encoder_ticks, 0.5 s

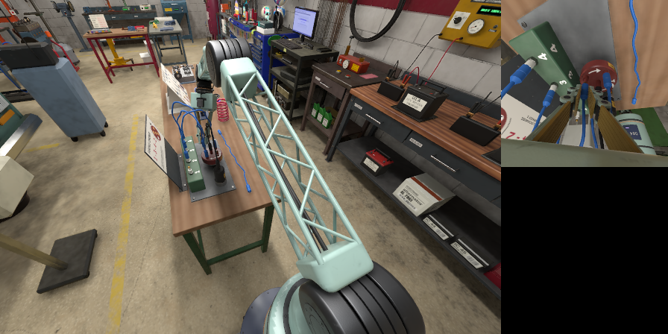R joints -2 66 51 16 93 27, 917 128 952, -49 26 -83, -48 -88 0, 17. Torso joints 154. Camera 55 181 1585, 65 -25 -72, -36 -93 0
2024,2800,2624,2234,3106,2358,17,154

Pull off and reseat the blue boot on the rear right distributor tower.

2024,2815,2625,2235,3092,2353,0,154
